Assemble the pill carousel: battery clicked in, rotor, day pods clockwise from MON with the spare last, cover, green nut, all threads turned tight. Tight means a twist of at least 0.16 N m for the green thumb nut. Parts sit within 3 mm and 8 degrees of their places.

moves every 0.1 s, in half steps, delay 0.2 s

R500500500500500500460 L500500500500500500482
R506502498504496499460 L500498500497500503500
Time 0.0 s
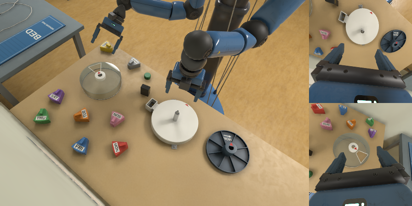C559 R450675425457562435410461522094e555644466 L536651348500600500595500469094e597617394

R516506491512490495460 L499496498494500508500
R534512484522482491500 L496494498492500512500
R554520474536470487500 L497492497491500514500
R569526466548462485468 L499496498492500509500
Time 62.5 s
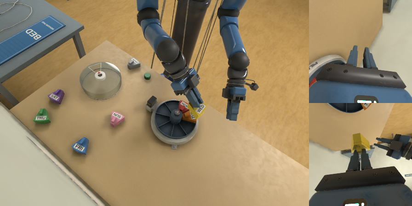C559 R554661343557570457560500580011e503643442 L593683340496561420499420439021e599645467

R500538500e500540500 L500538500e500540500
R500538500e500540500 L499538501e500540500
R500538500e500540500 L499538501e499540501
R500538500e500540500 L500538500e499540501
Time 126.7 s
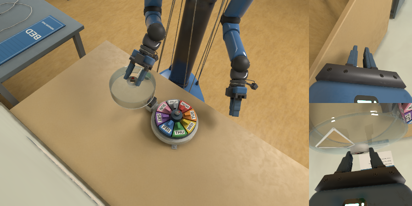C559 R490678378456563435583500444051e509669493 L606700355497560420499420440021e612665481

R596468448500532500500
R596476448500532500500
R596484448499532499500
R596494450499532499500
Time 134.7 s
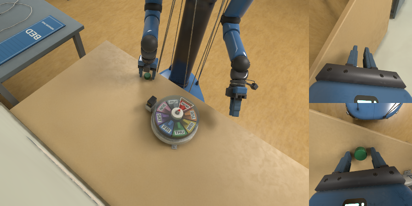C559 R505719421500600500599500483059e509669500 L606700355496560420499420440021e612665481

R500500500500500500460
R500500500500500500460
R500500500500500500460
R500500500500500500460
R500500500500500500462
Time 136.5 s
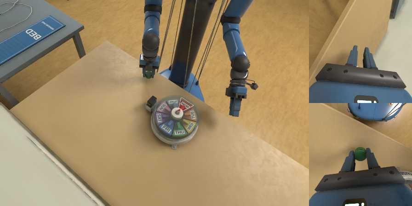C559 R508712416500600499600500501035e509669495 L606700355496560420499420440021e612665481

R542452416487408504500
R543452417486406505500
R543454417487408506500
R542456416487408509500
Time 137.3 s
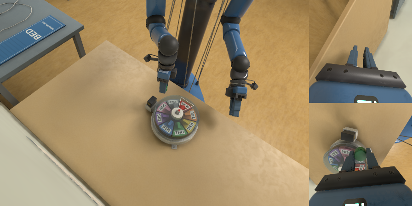C559 R526691380503599485518514597035e513665462 L606700355496560420499420440021e612665481

R540482425505412512500
R536490432509418510500
R529500449512434508500
R520508465513452505500
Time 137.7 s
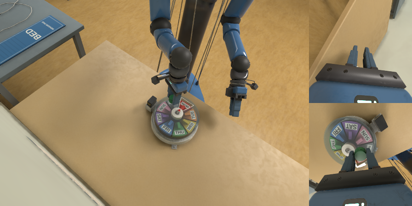C559 R535686362502599490450510586035e519655442 L606700355497560420499420440021e612665481

R509512481508472503500
R503510492504490502500
hold
hold
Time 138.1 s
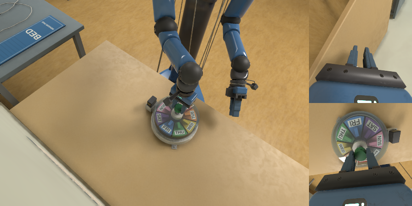C559 R540687353500600500421500561035e523645430 L606700355496560420499420439021e612665481

hold
hold
R500502500
R500504500499500499500
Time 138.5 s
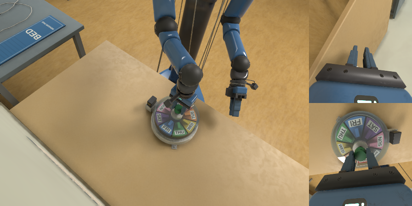C559 R540688353500600500420499560035e523645429 L606700355496560420499420440021e612665481

R501506501
R500506503
R499508501
R500508500
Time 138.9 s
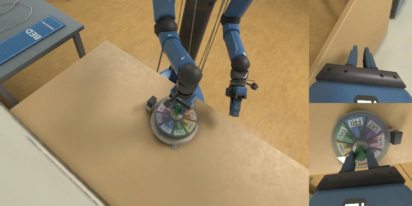C559 R540689353500600500420500560035e522645430 L606700355496560420499420440021e612665481

R500508500
R500508500
R500508500
R500508500
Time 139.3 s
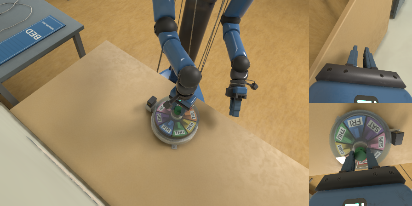C559 R540691353500600500420500560035e522646430 L606700355496560420499420440021e612665481

R501506501
hold
hold
R500502500500544500500
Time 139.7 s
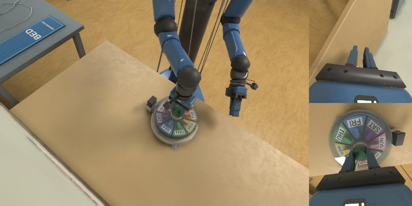C559 R540692353500600500420500560035e522646430 L606700355496560420499420440021e612665481

R500502500501588499500
R500502500501602499500
R500502500500604500500
R499502501500604500500
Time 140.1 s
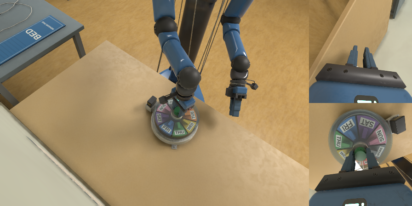C559 R540692353501600500452500588035e522646430 L606700355496560420499420440021e612665481

R500502503501604499500
R500502503501604499500
R500502503501604499500
R500502503501604499500
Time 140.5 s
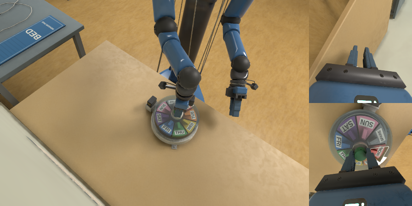C559 R540692353501600500530500595035e522646430 L606700355496560420499420440021e612665481

R500502503501604499500
R500502503501604499500
R501502504501604499500
R501502504501602499500
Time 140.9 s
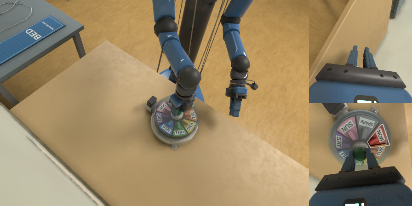C559 R540692353500600499589500545035e522646430 L606700355496560420499420440021e612665481

R501502504501602499500
R501502504501604499500
R501502504500604497500
R501502504500604497500
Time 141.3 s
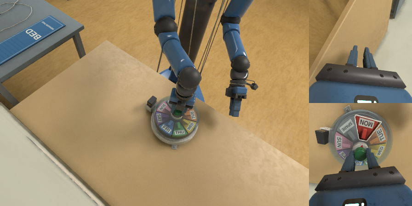C559 R540692353500600499595500467035e522646430 L606700355496560420499420440021e612665481

R503502503500604497500
R503502503500602497500
R503502503500602497500
R503502503499604499500
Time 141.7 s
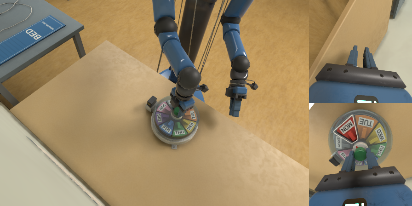C559 R540693353500600500542500409035e522646430 L606700355496560420499420440021e612665481

R503502503500604500500
R503502503500604500500
R504502502500604500500
R504502502500604500500
